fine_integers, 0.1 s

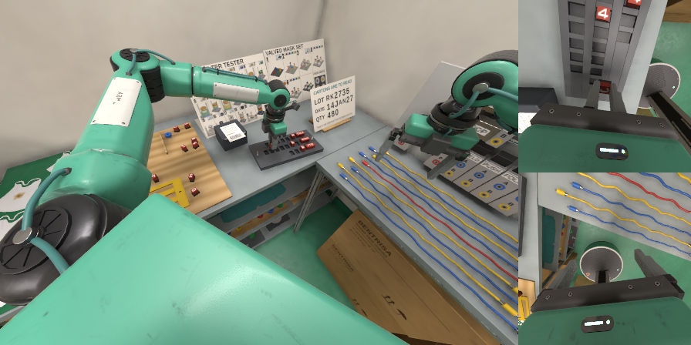R 560 -142 232, 0 0 -100, 0 -100 0, 110. L 618 254 82, -1 0 -100, -63 -77 1, 19. Base. Head 29 51. Camera 122 38 564, 55 31 -78, 49 -87 0
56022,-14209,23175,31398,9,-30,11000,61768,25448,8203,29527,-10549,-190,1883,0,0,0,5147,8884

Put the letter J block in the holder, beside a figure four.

56017,-14206,23177,31410,7,-18,11000,66942,23103,8150,29626,-10440,-123,0,3,0,3,5144,8883
